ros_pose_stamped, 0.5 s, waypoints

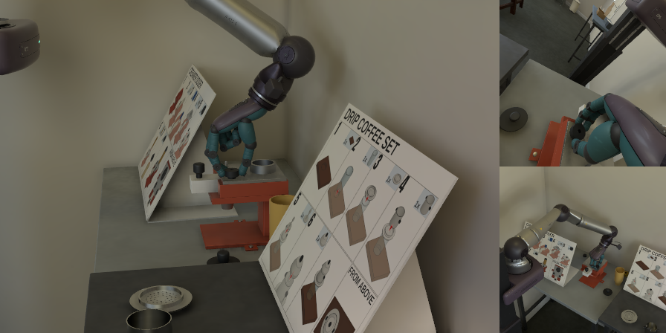R 539 -144 110, 0 1 -100, -98 19 0, 20, tips 15 28 124, 24 65 126, 6 62 124, -10 43 56, -22 42 51. Base. Camera 475 -1520 509, 7 96 -28, 100 -7 -1
pose: {position: {x: 0.5385, y: -0.1439, z: 0.1103}, orientation: {x: -0.638, y: 0.770, z: 0.004, w: 0.003}}
gripper: {position: 0.0203}
thumb: {thumb_x: 0.0150, thumb_y: 0.0284, thumb_z: 0.1245}
index: {index_x: 0.0238, index_y: 0.0651, index_z: 0.1258}
middle: {middle_x: 0.0061, middle_y: 0.0623, middle_z: 0.1241}
ring: {ring_x: -0.0097, ring_y: 0.0431, ring_z: 0.0562}
little: {little_x: -0.0220, little_y: 0.0416, little_z: 0.0511}
base: {forward: 0.0000, left: 0.0000, turn_left: 0.000}

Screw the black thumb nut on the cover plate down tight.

pose: {position: {x: 0.5373, y: -0.1472, z: 0.1110}, orientation: {x: -0.768, y: 0.640, z: 0.000, w: 0.003}}
gripper: {position: 0.0290}
thumb: {thumb_x: 0.0145, thumb_y: 0.0247, thumb_z: 0.1247}
index: {index_x: 0.0236, index_y: 0.0692, index_z: 0.1258}
middle: {middle_x: 0.0060, middle_y: 0.0675, middle_z: 0.1244}
ring: {ring_x: -0.0098, ring_y: 0.0433, ring_z: 0.0560}
little: {little_x: -0.0208, little_y: 0.0408, little_z: 0.0519}
base: {forward: 0.0001, left: 0.0000, turn_left: 0.000}
